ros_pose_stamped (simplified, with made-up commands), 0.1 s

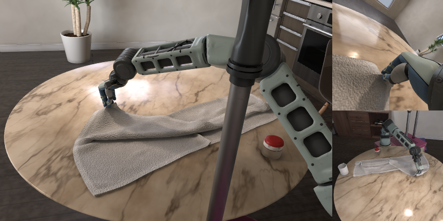R 413 783 798, 0 0 -100, 16 99 0, 0, tips 11 32 105, 18 42 105, 3 42 105, -11 38 102, -23 40 92. Camera -310 122 1337, 75 43 -50, 52 -85 5
pose: {position: {x: 0.4127, y: 0.7833, z: 0.7978}, orientation: {x: 0.081, y: 0.997, z: 0.001, w: 0.002}}
gripper: {position: 0.0000}
thumb: {thumb_x: 0.0113, thumb_y: 0.0320, thumb_z: 0.1047}
index: {index_x: 0.0184, index_y: 0.0415, index_z: 0.1053}
middle: {middle_x: 0.0028, middle_y: 0.0419, middle_z: 0.1051}
ring: {ring_x: -0.0107, ring_y: 0.0384, ring_z: 0.1018}
little: {little_x: -0.0235, little_y: 0.0395, little_z: 0.0921}

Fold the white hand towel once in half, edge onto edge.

pose: {position: {x: 0.4073, y: 0.7825, z: 0.8081}, orientation: {x: 0.099, y: 0.995, z: 0.001, w: 0.002}}
thumb: {thumb_x: 0.0175, thumb_y: 0.0679, thumb_z: 0.0835}
index: {index_x: 0.0149, index_y: 0.0212, index_z: 0.0945}
middle: {middle_x: 0.0043, middle_y: 0.0322, middle_z: 0.0995}
ring: {ring_x: -0.0107, ring_y: 0.0382, ring_z: 0.1017}
little: {little_x: -0.0234, little_y: 0.0395, little_z: 0.0921}
